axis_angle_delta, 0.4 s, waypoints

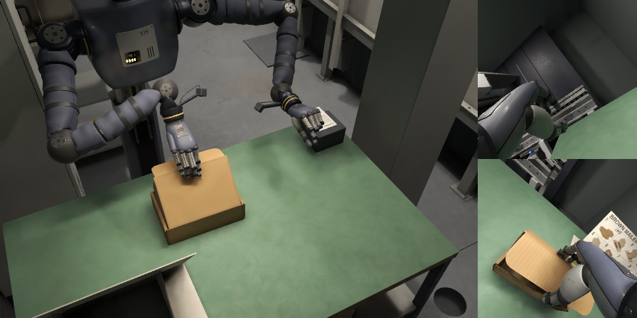R 474 -2 178, 0 0 -100, 100 -4 0, 85, tips 15 2 125, 21 101 126, 4 102 125, -13 98 121, -28 99 105. L 582 360 182, 81 -4 -59, -59 3 -81, 14, tips 15 -26 125, 15 -67 125, 6 -43 74, -10 -40 66, -22 -39 60. Base. Camera 1371 -330 1150, -61 34 -71, 49 87 0

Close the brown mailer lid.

right position: -1.3 0.1 -1.0; rotation: -0.09 0.99 -0.11 2.7; gripper: 8.2; thumb: 0.0 0.0 0.0; index: 0.0 0.1 0.0; middle: 0.0 0.0 0.0; ring: 0.0 0.0 0.0; little: 0.0 0.1 0.0
left position: -0.1 0.0 0.0; rotation: 0.85 0.08 0.52 0.2; gripper: 1.4; thumb: 0.0 0.0 0.0; index: 0.0 0.0 0.0; middle: 0.0 0.0 0.0; ring: 0.0 0.0 0.0; little: 0.1 0.0 0.0
base: 0.0 0.0 0.0
